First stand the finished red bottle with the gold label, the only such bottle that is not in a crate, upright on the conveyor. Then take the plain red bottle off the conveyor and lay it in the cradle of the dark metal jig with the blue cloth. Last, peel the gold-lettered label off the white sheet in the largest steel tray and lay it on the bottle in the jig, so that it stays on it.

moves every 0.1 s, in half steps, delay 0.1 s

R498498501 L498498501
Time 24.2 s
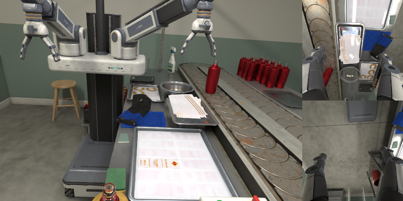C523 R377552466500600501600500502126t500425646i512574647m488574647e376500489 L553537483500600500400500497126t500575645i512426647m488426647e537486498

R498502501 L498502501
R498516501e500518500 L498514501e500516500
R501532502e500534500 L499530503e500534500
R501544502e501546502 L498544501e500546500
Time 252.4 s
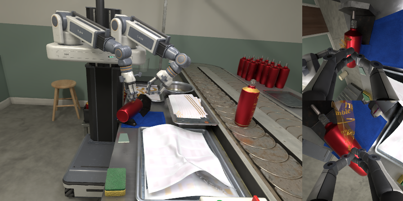C523 R476606493520598494557483419000t500497646i512505649m488503646e444540512 L500597501435576508571564472000t500505645i512496646m488496646e522543512

R493498483 Lt500495499i500505499
R491498482499500502500 Lt500491497i500507498m500504498
R491498482
R491498482497500501500
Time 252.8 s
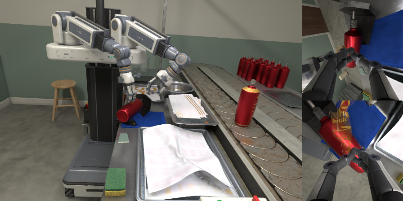C523 R475606489519598493557484419000t500497646i512505649m488503646e444539509 L500597501435576508571564472000t500503645i512497647m488496646e522543512

R491498482
R491500482
R492498485499500502500 Lt500502500i500500499m500499500
R496498491
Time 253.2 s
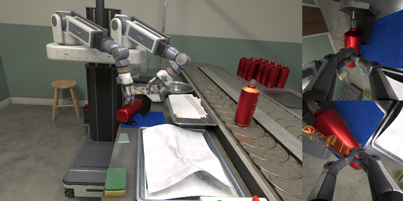C523 R473607485518598492557483420000t500497646i512505649m488503646e443540506 L500597501435576508571564472000t500503645i512496647m488495646e522543512

hold
Lt500498499i500502499m500502500
hold
hold
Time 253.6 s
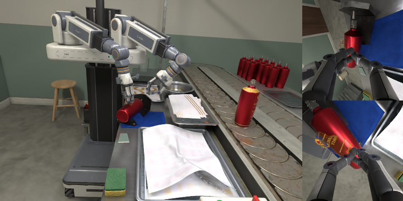C523 R473606485518598492557483420000t500497646i512505649m488503646e443540506 L500597501435576508571564472000t500504645i512496646m488495647e522543512

hold
hold
Lt500499499
hold
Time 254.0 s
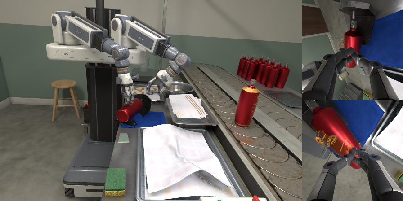C523 R473606485518598492557483420000t500497646i512505649m488503646e443540506 L500597501435576508571564472000t500504645i512496646m488496647e522543512

hold
Lt500498499m500501499
hold
hold
Lt500497499i500502499
hold
hold
hold
Lt500498499
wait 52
R499488497503504504500
R501478494507506508500
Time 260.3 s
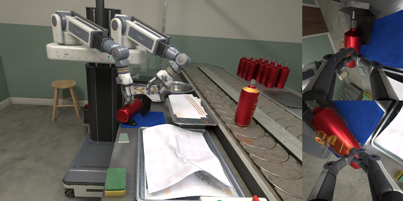C523 R473606485518598492557483419000t500497646i512505649m488503646e444539505 L500597501435576508571564472000t500504645i512496646m488495646e522543512

R502472492508506511500
R502472492508506511500
R502474492508508511500
R502476492507508513500
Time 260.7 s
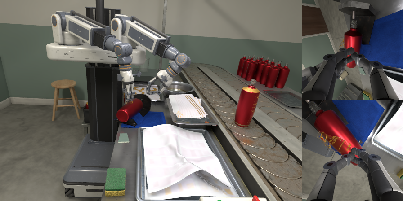C523 R474601483510599497554492416000t500497646i512505649m488503646e449534501 L500597501435576508571564472000t500504645i512496646m488495646e522543512

R502478492506510514500
R503484495505510516500
R501490494504512518500
R501490494503512520500
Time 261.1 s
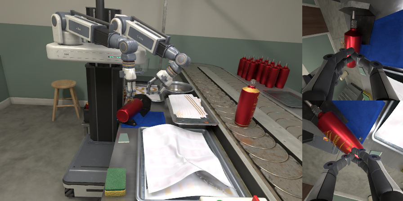C523 R474598482499600501548502412000t500497646i512505649m488503646e456532497 L500597501435576508571564472000t500504645i512496646m488495646e522543512

R502490492504512518500
R502492492502510517500
R501494494502510517500 Lt500499499
R500494496503512520500
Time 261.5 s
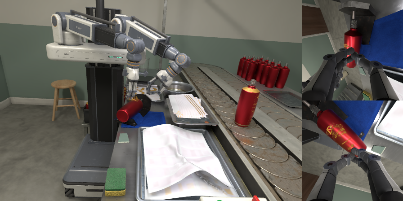C523 R474596480486599504540510409000t500497646i512505649m488503646e464532493 L500597501435576508571564472000t500504645i512496646m488495646e522543512

R501492494504512518500 Lt500498499m500502499
R501492494502512517500
R501492494502512517500
R501492494504512518500
